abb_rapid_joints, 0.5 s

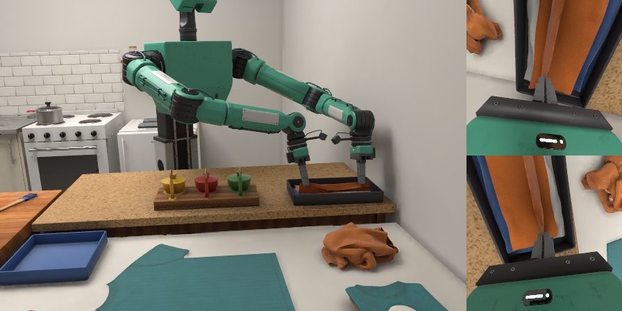R joints 74 3 -96 70 -120 72 20, 663 90 58, 30 2 -95, 78 -58 23, 2. L joints 62 28 -65 59 66 -74 79, 774 248 58, 17 -14 -97, -78 58 -22, 2. Torso joints 752. Base. Camera 1610 -885 503, -79 56 -25, 58 81 -3
T_ROB_R: MoveAbsJ [74.1,2.6,-96.4,70.4,-119.8,71.9,19.7], vmax, fine, tool0;
T_ROB_R: g_MoveTo 1.8;
T_ROB_L: MoveAbsJ [62.5,28.1,-64.6,59.2,66.2,-74.4,79.2], vmax, fine, tool0;
T_ROB_L: g_MoveTo 1.8;
Set_torso [751.5];
Set_base [0.0,0.0,0.0];

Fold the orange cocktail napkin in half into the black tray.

T_ROB_R: MoveAbsJ [73.6,3.2,-94.7,68.8,-116.7,71.0,16.6], vmax, fine, tool0;
T_ROB_R: g_MoveTo 0.0;
T_ROB_L: MoveAbsJ [64.1,25.6,-65.6,55.3,65.8,-76.8,78.4], vmax, fine, tool0;
T_ROB_L: g_MoveTo 0.0;
